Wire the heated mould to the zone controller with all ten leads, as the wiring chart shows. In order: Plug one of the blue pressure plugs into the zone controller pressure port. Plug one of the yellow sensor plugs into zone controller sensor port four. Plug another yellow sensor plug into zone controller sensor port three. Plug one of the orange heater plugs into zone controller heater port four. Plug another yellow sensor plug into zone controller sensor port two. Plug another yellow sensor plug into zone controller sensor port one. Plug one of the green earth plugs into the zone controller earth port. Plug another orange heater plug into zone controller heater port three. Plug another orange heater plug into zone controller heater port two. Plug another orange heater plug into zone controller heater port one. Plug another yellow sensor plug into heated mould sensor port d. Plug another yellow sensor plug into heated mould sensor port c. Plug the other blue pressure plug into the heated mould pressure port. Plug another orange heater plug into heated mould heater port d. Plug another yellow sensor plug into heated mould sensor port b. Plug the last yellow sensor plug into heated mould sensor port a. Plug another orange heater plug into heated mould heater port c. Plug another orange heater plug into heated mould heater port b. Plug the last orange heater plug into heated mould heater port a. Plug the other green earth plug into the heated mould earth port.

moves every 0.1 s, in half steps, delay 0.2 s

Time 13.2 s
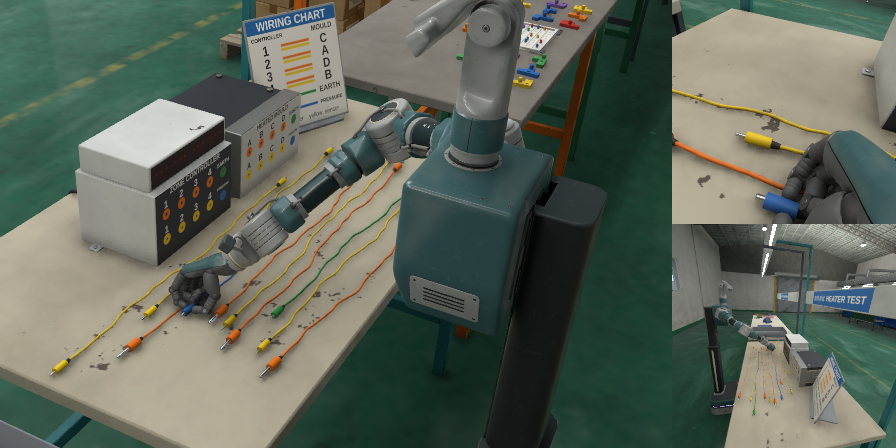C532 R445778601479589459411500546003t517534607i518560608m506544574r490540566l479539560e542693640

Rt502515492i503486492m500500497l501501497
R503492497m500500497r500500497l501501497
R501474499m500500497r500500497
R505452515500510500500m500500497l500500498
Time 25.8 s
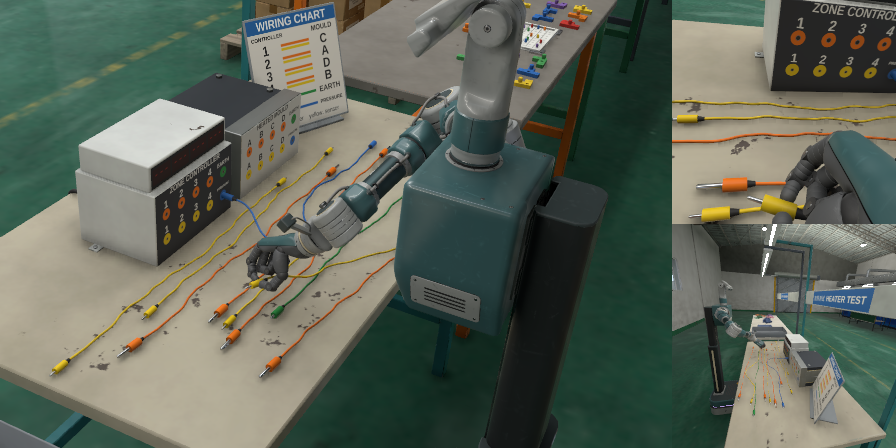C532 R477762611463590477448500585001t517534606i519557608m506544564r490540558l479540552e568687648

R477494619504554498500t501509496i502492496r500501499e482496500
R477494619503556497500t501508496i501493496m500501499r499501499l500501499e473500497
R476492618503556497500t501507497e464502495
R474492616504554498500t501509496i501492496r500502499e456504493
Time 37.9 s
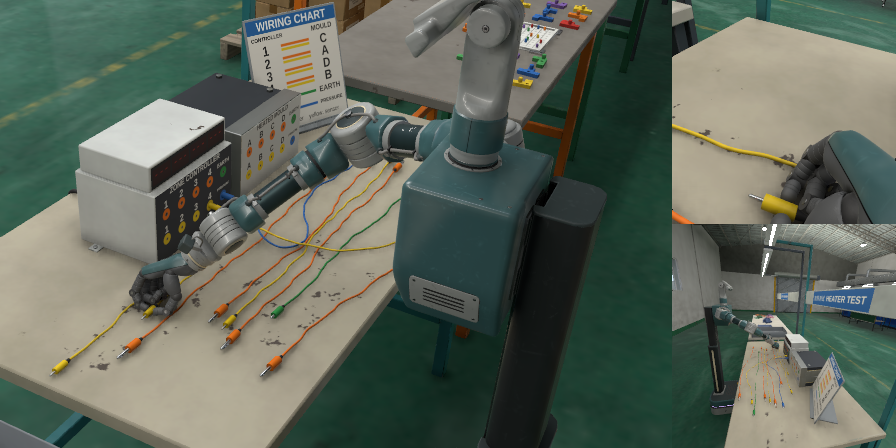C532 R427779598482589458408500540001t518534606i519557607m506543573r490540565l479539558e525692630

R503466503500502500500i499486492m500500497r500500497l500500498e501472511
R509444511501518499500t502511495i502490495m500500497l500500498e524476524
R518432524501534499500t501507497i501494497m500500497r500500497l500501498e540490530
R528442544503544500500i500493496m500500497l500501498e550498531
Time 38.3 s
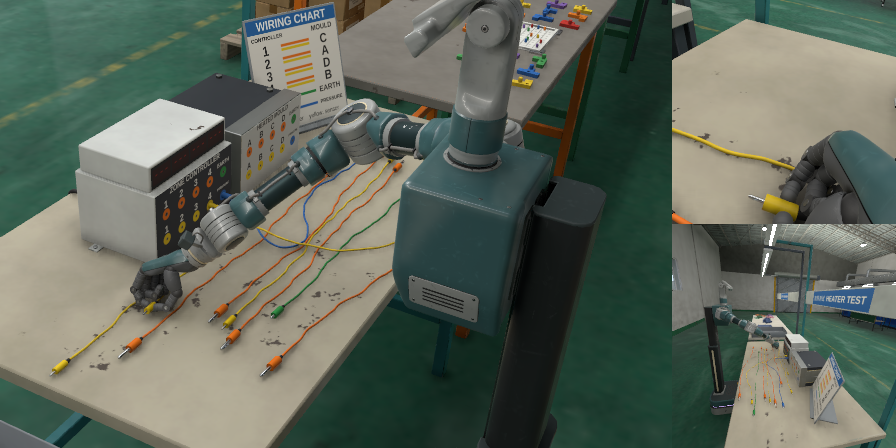C532 R427774599481589459409500542000t517535606i519556607m507544569r491540561l479539556e527688633

R533460559503548500500t502509495i498492495m500500497r500500497l500501498e545504524
R538478566503550500500t502511494i501490494m500500497r499501498l500501498e539504519
R537484567501552499500t502513493i501488493r499501498l500501498e533506514
R538490566503550497500t502514492i501487492m500501498e526506510
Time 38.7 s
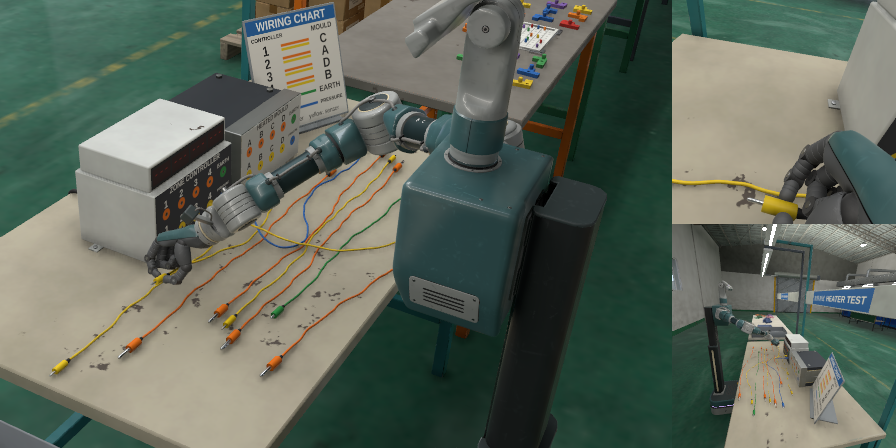C532 R433763610469590469428500570000t517534606i520556607m507544565r491540558l479540553e538688639

R538492566503550497500t503515491i500486491r500501499l500501499e522502509
R538492569503550500500i499487492m500501499e516502506
R538494569503550497500r500502499
R538494569503550497500t502513493i502488493
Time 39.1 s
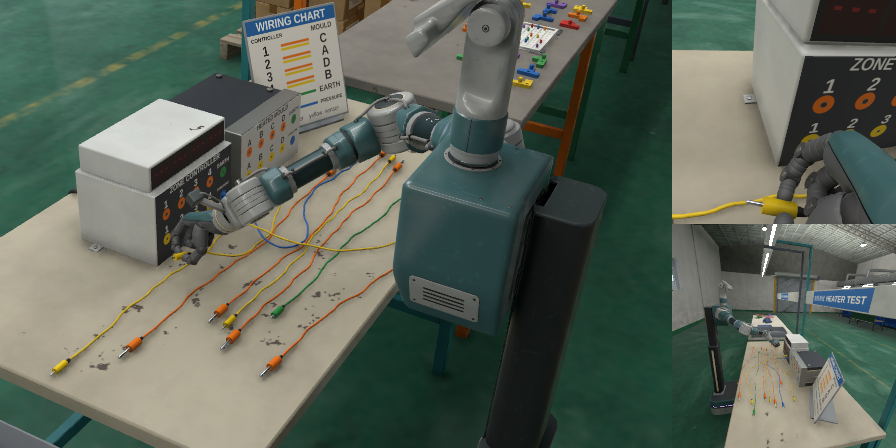C532 R441761626461590483460500591000t516535606i520556607m507545563r490541557l478542551e543689641

R535494566503550497500t502514492i503487491
R535494566504550498500t502515492i503486491
R535494569503552500500e496500499
R535498569501552499500t501513493i502487492e491498498
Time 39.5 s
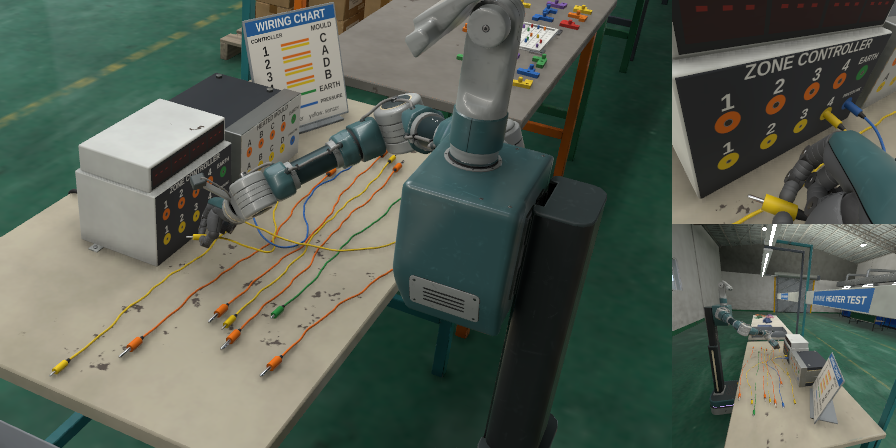C532 R449760642459591500496498600001t517535606i519556608m507545563r490543556l478542551e545690642

R528500568503548497500t501511494i502489493e485504492
R512514559503542497500t500507497i501493496r500501499l500500499e472514483
R496530547501532499500i498494497e462520477
R485532529501518499500
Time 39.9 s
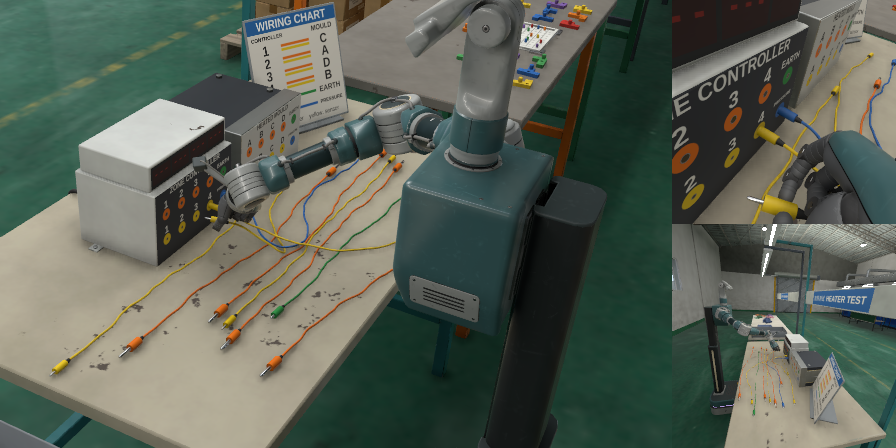C532 R456760657462591516532497595000t516535606i524555607m507545563r490543556l478542551e542691640

R485522514
R492510503i501493496
R500502500501500501500
Rl501500501
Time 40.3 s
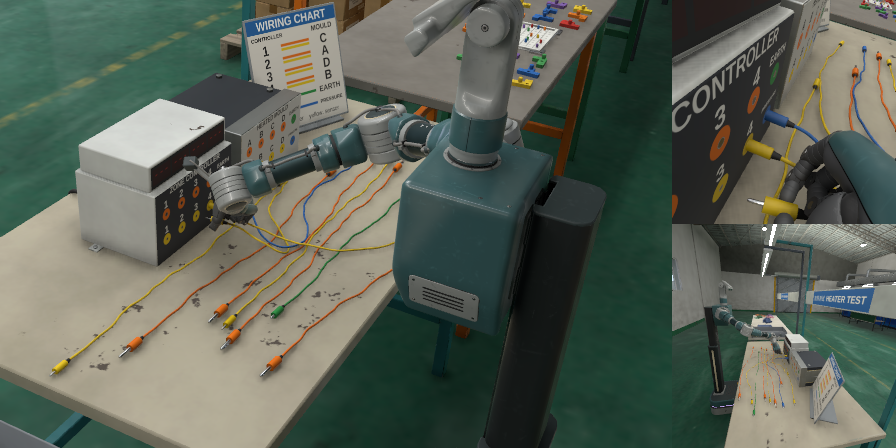C532 R453766664465592520543496590001t516534606i519556608m507545563r490543555l478542550e537694637

hold
hold
R492498501500506500500
R485500502501514501500
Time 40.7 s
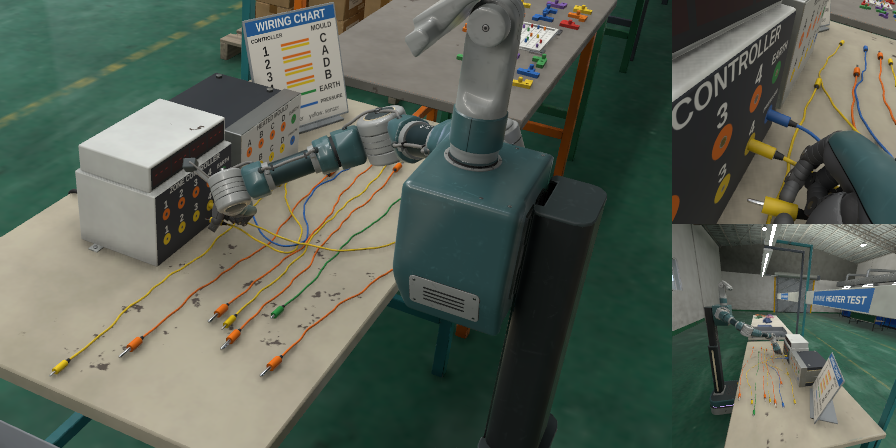C532 R453766664465591521543496590001t516534606i519556608m507545563r490544555l478542551e537694637

R479500503501516501500
R482502503500516500500
R486498504
R490498502
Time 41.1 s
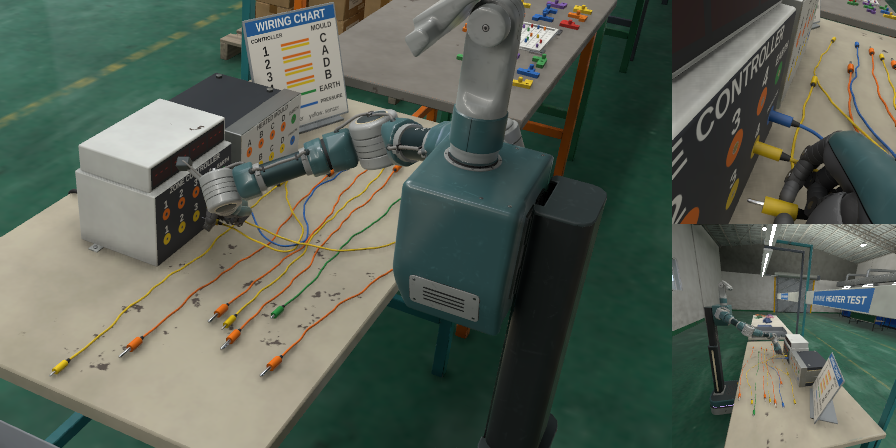C532 R450767665466591524551496586001t516534606i519556608m507545563r490544555l478542551e530696632

R493498502501500501500
R493498502
hold
hold
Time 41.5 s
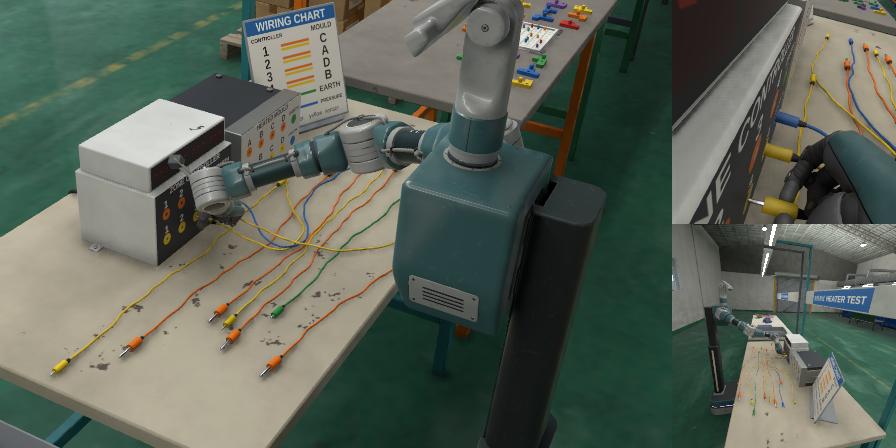C532 R447767666467591525554496584001t516534606i519556608m507545563r490544555l478542551e528696630

Rt501508496i501491495
Rt501510495i501490494
R499498499t502512493i503488492
R496498499t502512494
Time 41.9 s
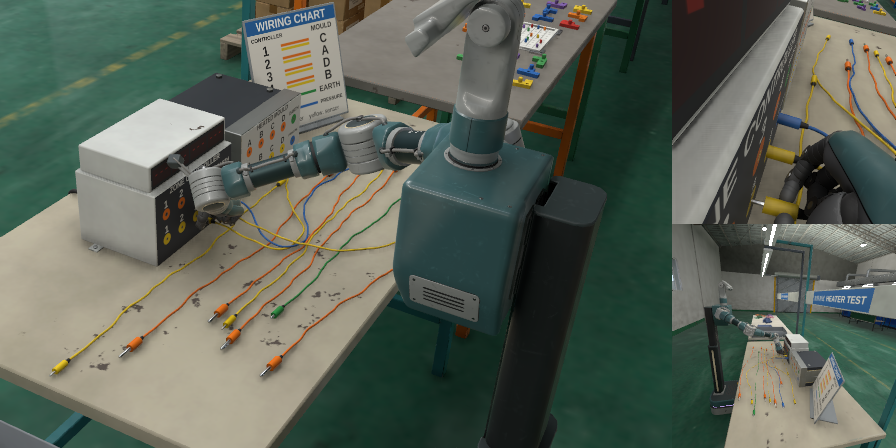C532 R447767666467591525554496584001t515534606i519556608m507545563r490544555l478542551e528696630

R493498499
R490498499t502515492i503485490
R489498498t503517490i504483488
R487498497t503519489i504481487
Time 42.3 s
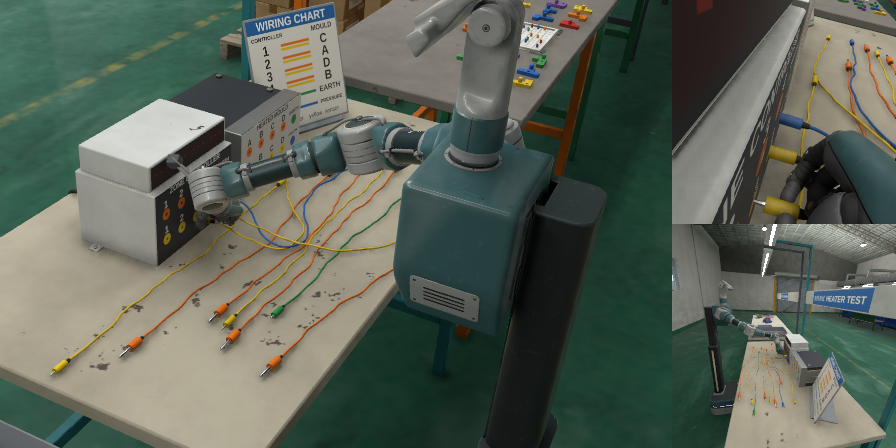C532 R446767666467591525554496584001t515535606i519556608m507545563r490544555l478542551e527696629

R486496495t504521487i504479485
R484496497t505523485i505478482
R483498495
R480498496
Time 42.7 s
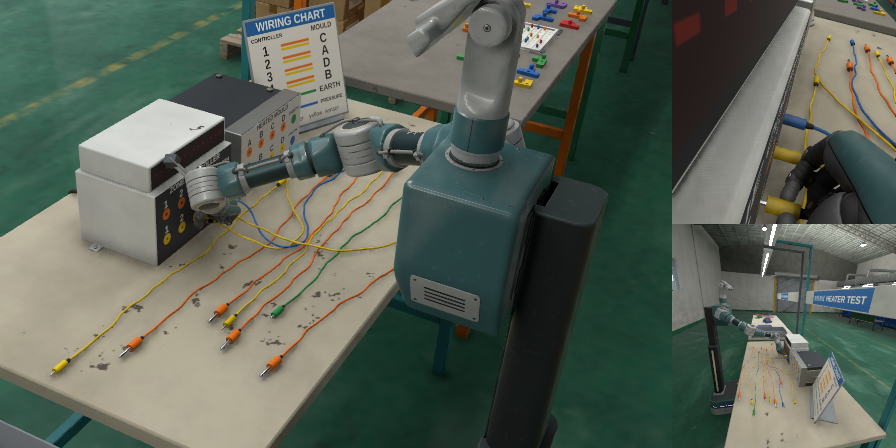C532 R445767667467591525554496584000t514536605i519556608m507545563r490544555l478542551e525697628

R480496496t506521487
R476496497
R474496496
R473498497t508521486i505477484
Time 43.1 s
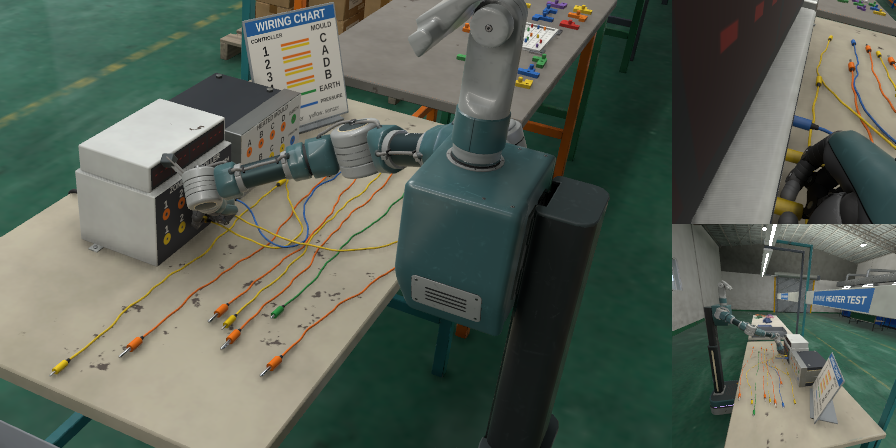C532 R444767667468591526555496584000t513537605i519557608m507545563r490544555l478542551e523697626

R477498496
R487498499
R496496502
R497496500
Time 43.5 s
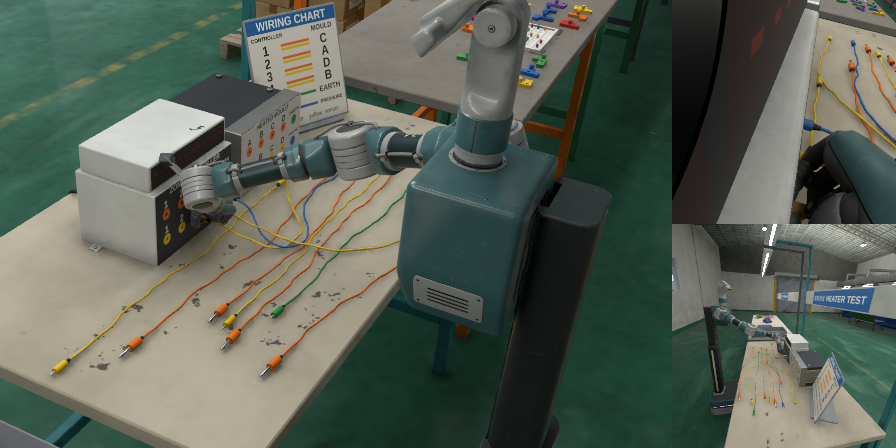C532 R443767667467591526555496583000t511537604i518557608m507545563r490544555l478542551e522697626

R494498500
hold
hold
R498498496t504511494i502487493
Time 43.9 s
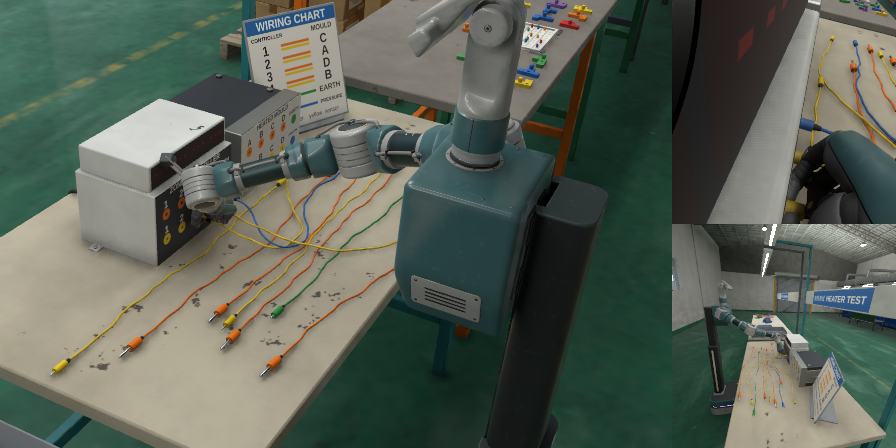C532 R443767667467591525554496584000t512537604i519557608m507545563r490544555l478542551e523697627

R504498493t499500500i500499500e503492508
Rt499499500i499500500e500492506
R504494496t499498500i498501500
R511482491t500498499i500501499
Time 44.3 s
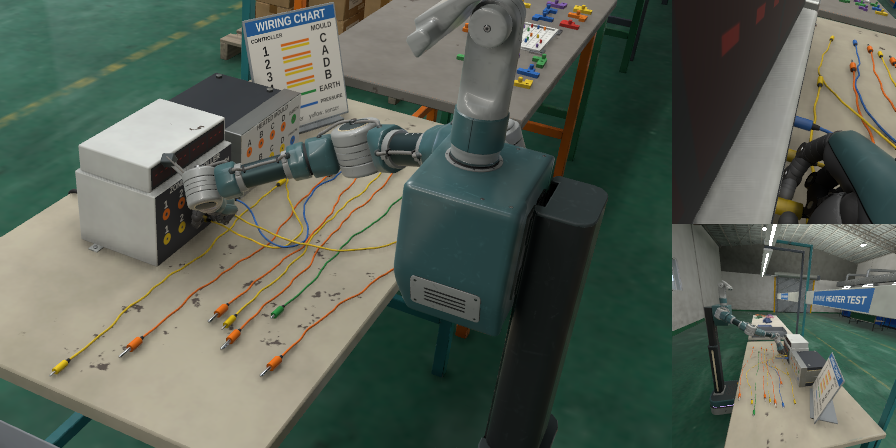C532 R444767667467591525554496584000t513536605i520558609m507545563r490544555l478542551e524696628

R515468486500496500500t500497500i500502499
R521458473500482500500t501492501i498509499m500499504r500498504l500498502
R528460463499464501500t503493502m500498507r500499503l500499503
R527474454499452501500t504495501i499505500m500499509r500498506l501498506
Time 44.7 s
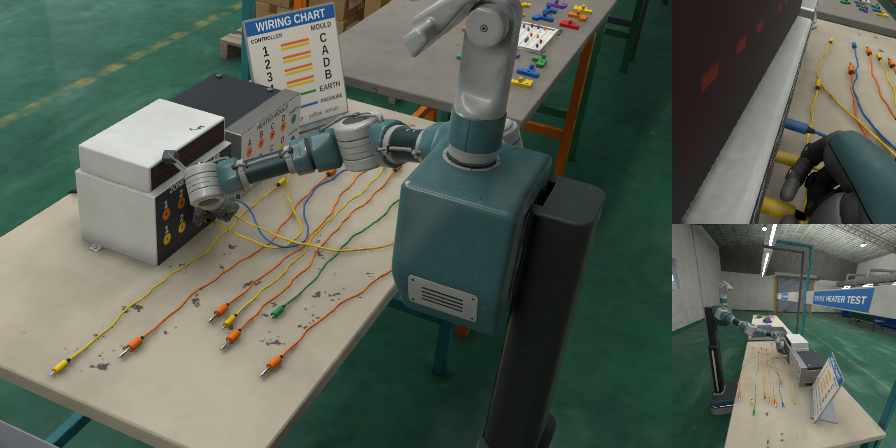C532 R445762665466591524551496586005t512533605i519560608m507545563r490543556l478542551e530693633

R524490449497448500500t504499501l500499504
R521500444497448500500m500501504e557484529
R519500445499448501500m500500502r500500502l500500502
R519500445499446501500r500500502
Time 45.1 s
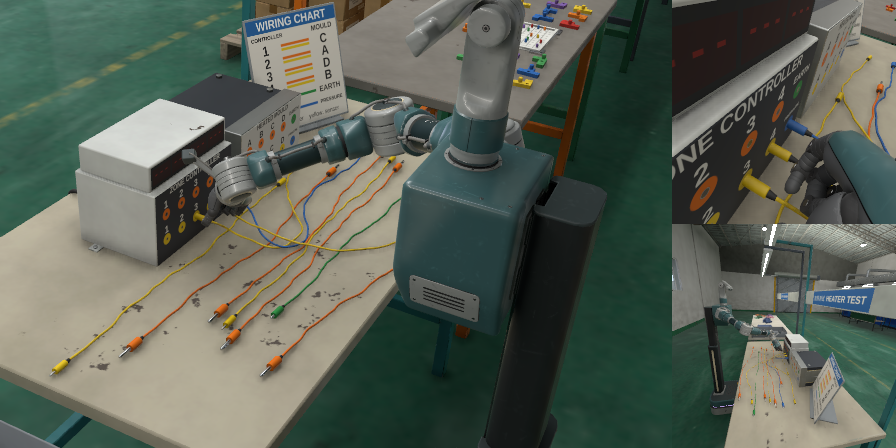C532 R451758656460591510519498598013t516527606i518567608m507543572r490541562l478540556e544689642

R519500445497446500500m500500501r500500502
R519500445496448502500r500500502l500500501
R518500446497448503500e542484513
R518502446499448501500e538482512
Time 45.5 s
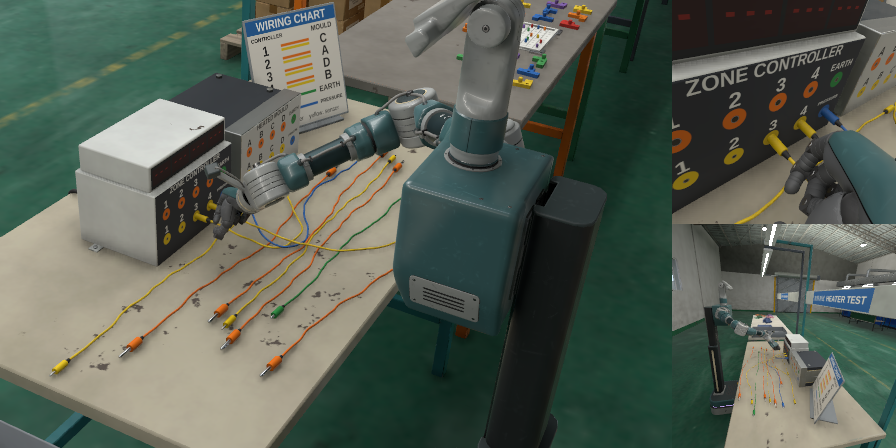C532 R454759644459591492479499598013t517527607i518567608m507543574r490541564l478540558e556687646

R518502446499446501500r500499501l501500501e535484509
R518502446496446502500e532488507
R517502448496448502500e522484506
R517504448499448501500e512482505
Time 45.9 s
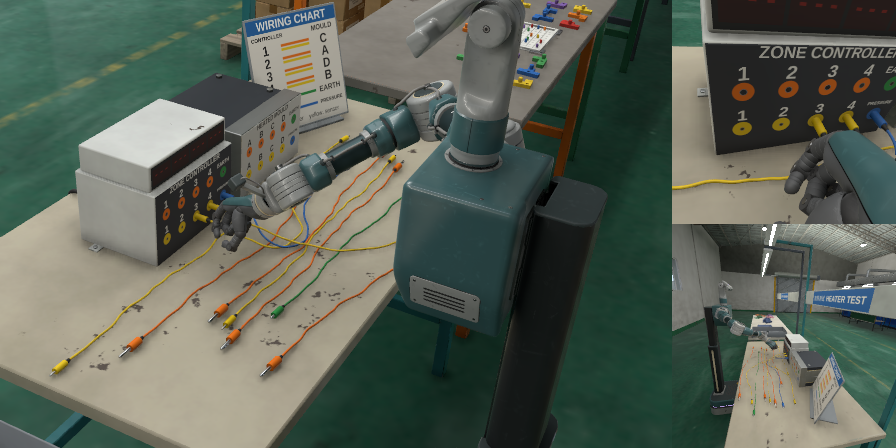C532 R458759632464590476443499582013t517527607i518567608m507544574r490541566l479540559e563683648

R514504445499448501500e502480504
R514510445497448500500e489474504
R512516447496448502500e472468502
R509524454497456503500
